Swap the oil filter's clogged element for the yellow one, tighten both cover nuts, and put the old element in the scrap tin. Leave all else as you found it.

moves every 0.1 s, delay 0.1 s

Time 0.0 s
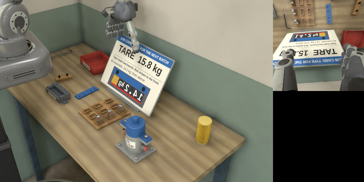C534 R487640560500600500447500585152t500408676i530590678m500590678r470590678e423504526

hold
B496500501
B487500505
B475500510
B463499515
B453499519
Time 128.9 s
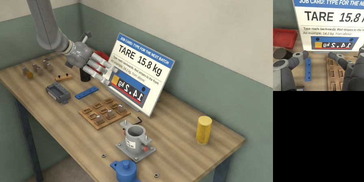C534 R458666547557570543560500420063t500456669i530625657m500542672r470624657e409525481

R538500461501504499500
R539500462500504499500
R539500463500504499500
R540500464501504499500
R541500465501505499500
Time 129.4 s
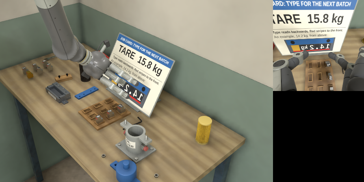C534 R482666523561569538553500415063t500456669i530625657m500542672r470624657e416527465

R541500466500505500500
R542499467500504500500
R543499468500504499500e509510481
R544500468500504499500e509512483
R544500470500504499500e510514482
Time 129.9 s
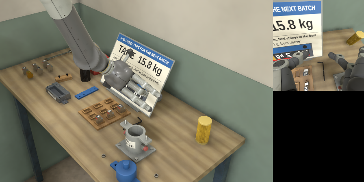C534 R505665504565568533546500411063t500456669i530625657m500542672r470624657e422532452

R544499471501504499500e510516482
R544499471501504499500e510517483
R545500471500505499500e511520484
R546500472500504499500e511522485
R546500472500504499500e510524485
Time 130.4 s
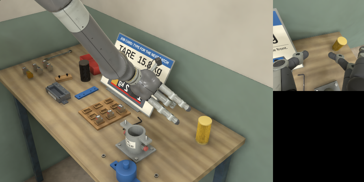C534 R530666487568567529538500408063t500456669i530625657m500542672r470624657e428541442

R545499472500504499500e510525486
R542499474500504499500
R537501477500504499500
R527506484500503499500
R517510490
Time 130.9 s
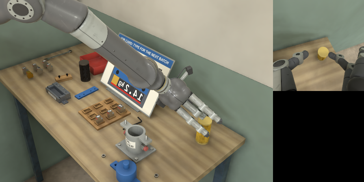C534 R555666471571567524532500405063t500456669i530625657m500542672r470624657e433556434

R508514496
R502515499
R499509501500501499500
R499502501
hold
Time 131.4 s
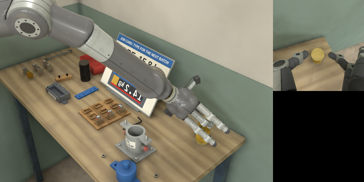C534 R559672468572566523530500405063t500456669i530625657m500542672r470624657e436564434

hold
R503508500
R505515501
R506518502
R507516502
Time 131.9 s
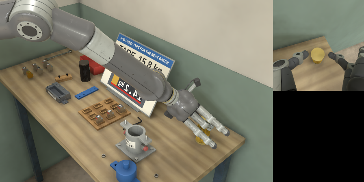C534 R560676469572566522530500405063t500456669i530625657m500542672r470624657e437568434

R506514502
R504512501
R502507501
hold
hold
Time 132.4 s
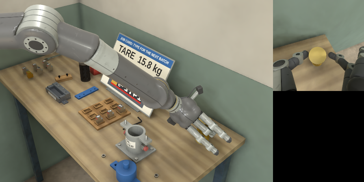C534 R563683469572566522530500405063t500456669i530625657m500542672r470624657e438576435

Rt500502498m500496494
Rt500505492m500495492
Rm500495492
Rt500503494m500496494
Rm500495496
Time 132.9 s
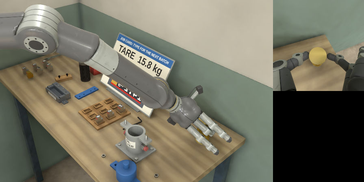C534 R563683470572566522530500405052t500461662i530625657m500536663r470624657e438576435

Rt500501498m500496498
Rt500501497m500496499
Rt500499504i500499501m500497499r500500501
Rt500503504i500495504m500492497r500497503
Rt500508503i500493506m500487495r500493506
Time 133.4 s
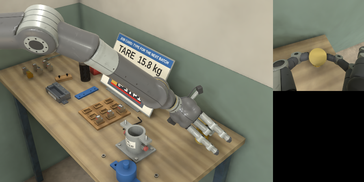C534 R563683470572566522530500405047t500461661i530625657m500532660r470625657e438576435

Rt500510499i500493506m500487495r500493506
Rt500511496i500492506m500486495r500492506
Rt500511492i500492506r500492506
Rt500511493i500492506r500492506
Ri500492505r500492505
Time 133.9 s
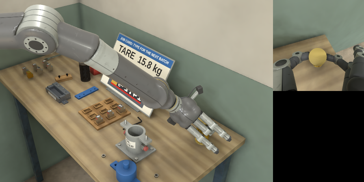C534 R563683469572566522530500405043t500463662i530614666m500530659r470615665e438576435

Rt500510496i500492505m500485495r500492505
Ri500493504r500492505
R500499500t500509496i500493504r500492505
R500498500i500494503r500493504
hold
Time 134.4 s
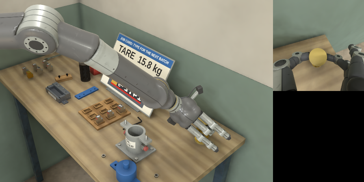C534 R563683470572566522530500405043t500464660i530603673m500530660r470602673e438576435

R500499500i500496502
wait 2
R500488500
R499476500
R497468499
R492468499
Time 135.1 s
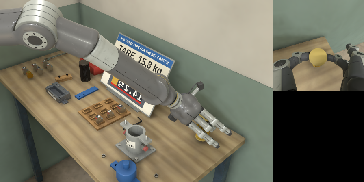C534 R563677470572566522530500405043t500464659i530597676m500530660r470598675e437572435

R484470498500502500500
R474474496500504500500
R463477494500505501500
R456480492500507501500
R453482491500507500500
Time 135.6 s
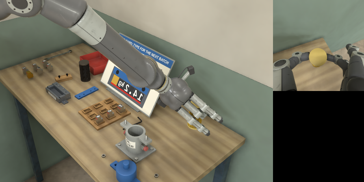C534 R552662468573566519525500403043t500464659i530597676m500530660r470598675e431549438

R453483491500507500500
R453483491500507501500e475462520
R453483491500507501500e474464521
R453483492500508501500e473467517
R454484492499508501500
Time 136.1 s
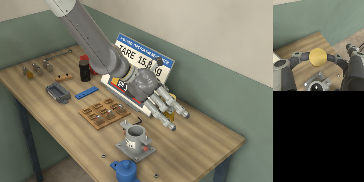C534 R525652463575565509512500401043t500464659i530597676m500530660r470598675e417526447

R457486492499506500500
R461490493500506500500
R470499494500505501500
R479508497500503501500
R488519499
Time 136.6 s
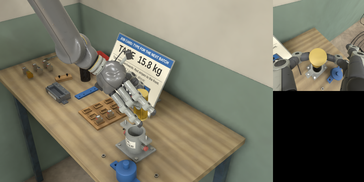C534 R503646459575566500499500400043t500464659i530597676m500530660r470598675e405513453

R495525500
R499524500
R500519500
R499511500
hold
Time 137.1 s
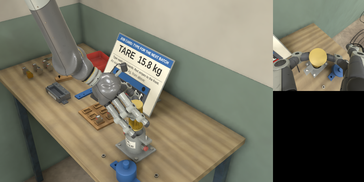C534 R500657458575566499498500400043t500464659i530597676m500530660r470598675e412520453

hold
hold
R501507499
R501515498
R501519499
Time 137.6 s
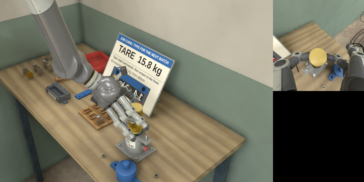C534 R500659458575566499498500400043t500464659i530597676m500530660r470598675e414521452

R500519500
R499519500
R499519500
R500520500
R500519500
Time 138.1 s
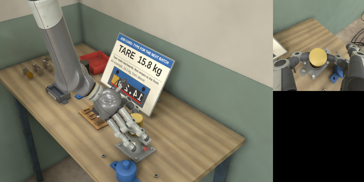C534 R500671458575566499498500400043t500464659i530597676m500530660r470598675e421530452

R499518500500501500500
R500515500
R500509500
hold
hold
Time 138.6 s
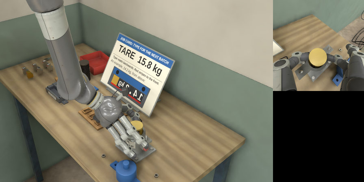C534 R500679458575566498497500400043t500463659i530597676m500530660r470598675e426537452

hold
Rt500507498i500499500m500489496r500499500
Rt500502499m500496499
Rt500499501i500501500m500501500r500501500
Rt500498504i500501500m500502500r500501500
Rt500498505m500503500
Rt500495508m500504502
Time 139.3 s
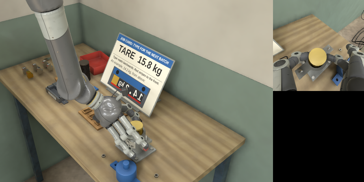C534 R500679458575566498497500400048t500461662i530597676m500532660r470599675e426537452

Rt500494508i500513492m500508508r500513492
Rt500492507i500520487r500519488
Rt500497502i500520487r500519487
Rt500500499i500514490r500513490
Rt500503497i500509493r500508493
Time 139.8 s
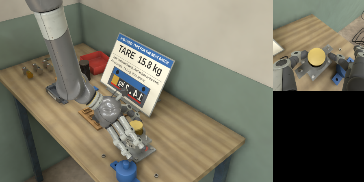C534 R500679458575566499498501400063t500455670i530617663m500541668r470617663e426537452

Rt500502496i500506495r500505495
Rt500503496r500503497
Rt500501498
Ri500501499
hold
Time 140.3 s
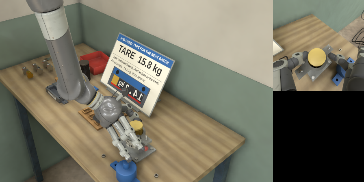C534 R500679458575566498497500400059t500458666i530624657m500541668r470624657e426537452

Rr500501500
hold
hold
R500500500
R500501500
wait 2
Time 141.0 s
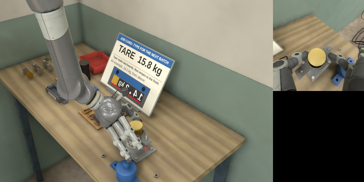C534 R500679458575566498497500400060t500458666i530624657m500541668r470625657e426538452

hold
R497488500
R494474500
R492462500
R490456500
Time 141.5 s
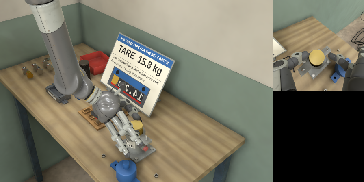C534 R498672458575566498497500400060t500458666i530624657m500541668r470625657e423532452

R492455499
R495458497t500502498m500495494
R499467493500500501500t500512492m500488492
R504478489500500502500t500505499i500499501m500496500r500499501
R507489485500500503500t500499499i500501500m500499497r500500499
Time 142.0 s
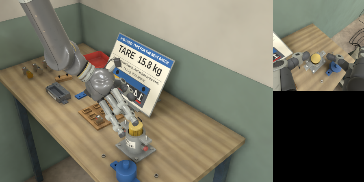C534 R496650456575567498497500400046t500464662i530624657m500533662r470625657e406514451

R506496479500500503500t500505496m500499497
R499499470500500502500m500499496r500501499
R491501463500500502500t500501497m500496499r500503497
R485503461500500503500t500499499
R483506462t500501500
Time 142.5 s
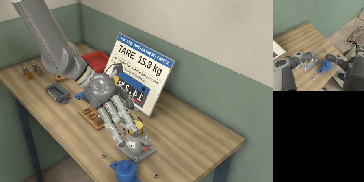C534 R495648442572570498497500400040t500468657i530624657m500531660r470621660e403511442

R485514470500500502500r500503497e502505478
R488524478e511513483
R493535486r500503497e522523485
R497543492e530531488
R499545496500500500500r500503497e532534491
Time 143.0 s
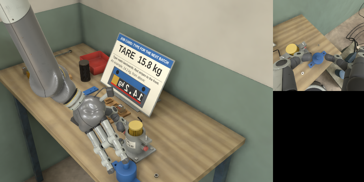C534 R488662427569572498497500400037t500469657i530624658m500529660r470619662e406517430

R499542500r500503497e528534494
R499533501r500503497e521528496
R499523500r500503497e514520497
R500512499r500503497e508510499
hold
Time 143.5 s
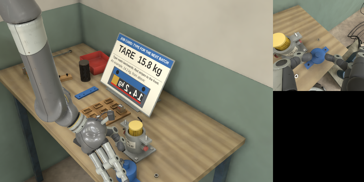C534 R488680426569572498498500400037t500469658i530624658m500529660r470617664e420533426

Rr500505496
Rr500506495
R500501500r500505496
R503510501r500505496
R507519501r500505496
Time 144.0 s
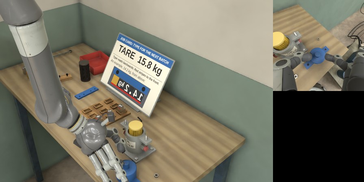C534 R488681426569572498497500400037t500469658i530624658m500529660r470619662e420534426

R509521501r500505496
R507517500
R503509500
Rr500502498
hold
